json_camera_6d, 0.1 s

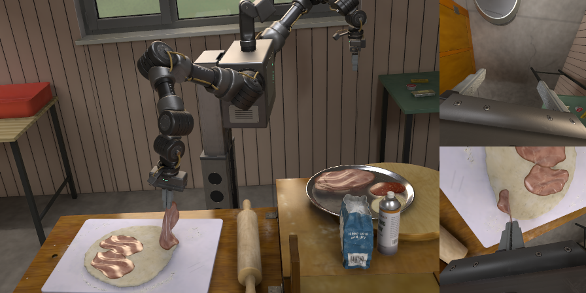R -167 184 1571, -8 87 48, -96 -19 19, 2. L 608 -372 2219, 9 90 43, 20 -44 88, 110. Base. Camera 978, -9 -90 -43
{"right": {"position": [-0.167, 0.184, 1.571], "rotation": [-0.251, 0.448, -0.858, -0.965, -0.186, 0.186], "gripper": 0.002}, "left": {"position": [0.608, -0.372, 2.219], "rotation": [-0.976, -0.008, 0.220, 0.201, -0.437, 0.877], "gripper": 0.110}, "base": [0.000, 0.000, 0.000]}

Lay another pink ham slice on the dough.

{"right": {"position": [-0.209, 0.222, 1.603], "rotation": [-0.253, 0.433, -0.865, -0.964, -0.189, 0.187], "gripper": 0.000}, "left": {"position": [0.607, -0.372, 2.219], "rotation": [-0.975, -0.008, 0.220, 0.201, -0.437, 0.877], "gripper": 0.110}, "base": [0.000, 0.000, 0.000]}
